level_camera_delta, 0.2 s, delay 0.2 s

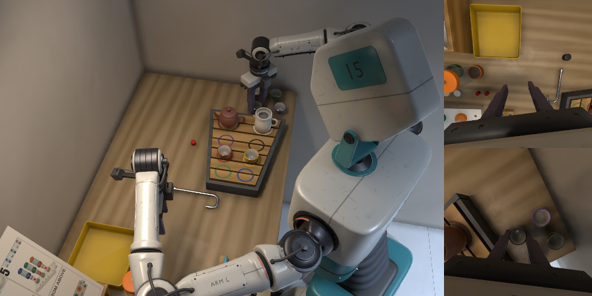R 120 1132 1114, 0 100 0, 77 0 64, 44. L -169 1021 576, 0 100 0, 2 0 100, 56. Base. Camera 1159, 0 78 63, 100 1 0

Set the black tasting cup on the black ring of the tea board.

R500473499500500500497 L500500500500500500500 B500500500
